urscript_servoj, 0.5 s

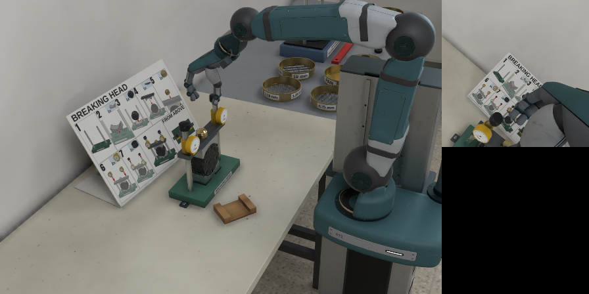R joints 88 -15 114 43 3, 88 -422 342, 4 -1 -100, -2 -100 1, 46, tips 15 16 124, 21 77 126, 4 77 126. Torso joints 546. Base. Camera 1131 235 1013, -72 -42 -56, -48 88 -5
servoj([1.5445, -0.2571, 1.9863, 0.7551, 0.0599])
rq_move(133)
set_thumb([0.015, 0.016, 0.124])
set_index([0.021, 0.077, 0.126])
set_middle([0.004, 0.077, 0.126])
set_torso([0.546])
set_base([0.000, 0.000, 0.0000])

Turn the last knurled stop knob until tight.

servoj([1.5382, -0.2668, 1.9788, 0.7768, 0.0016])
rq_move(134)
set_base([0.000, 0.000, -0.0003])
